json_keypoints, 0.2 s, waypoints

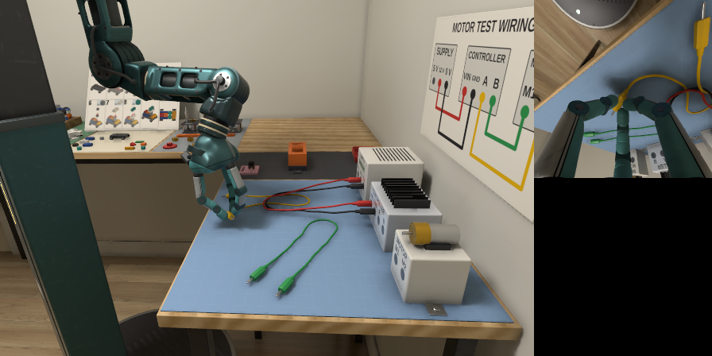R 153 -278 37, 8 -28 -96, 91 -38 18, 8, tips 0 -18 153, 8 4 150, -9 5 149. Base. Camera -211 -781 364, 63 68 -39, 72 -69 -3
{"arm": {"points": [143.5, -244.4, 151.6, 140.4, -272.6, 34.2, 165.7, -283.0, 39.3], "thumb": [0.0, -17.5, 153.4], "index": [7.7, 4.4, 150.1], "middle": [-8.9, 5.1, 149.4]}, "base": [0.0, 0.0, 0.000]}

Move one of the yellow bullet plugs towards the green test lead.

{"arm": {"points": [138.8, -282.7, 147.3, 135.4, -307.0, 29.4, 154.5, -312.5, 31.7], "thumb": [0.0, -7.5, 148.3], "index": [2.6, 1.5, 147.2], "middle": [-4.6, 2.9, 146.9]}}
